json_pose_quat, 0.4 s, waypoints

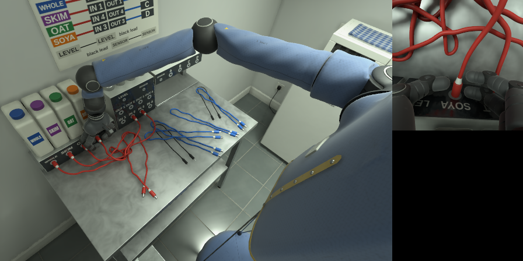R 886 109 33, 12 8 -99, 1 100 8, 25, tips 0 -25 159, 15 23 160, -15 23 160. Base. Camera 243 391 898, 31 -55 -77, -80 -59 10
{"arm": {"position": [0.886, 0.109, 0.033], "rotation": [0.061, 0.009, 0.997, 0.039], "gripper": 0.025, "thumb": [0.000, -0.025, 0.159], "index": [0.015, 0.023, 0.160], "middle": [-0.015, 0.023, 0.160]}, "base": [0.000, 0.000, 0.000]}

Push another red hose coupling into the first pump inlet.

{"arm": {"position": [0.844, 0.116, 0.073], "rotation": [0.057, -0.042, 0.997, 0.039], "gripper": 0.024, "thumb": [0.000, -0.023, 0.159], "index": [0.015, 0.022, 0.160], "middle": [-0.015, 0.022, 0.160]}}
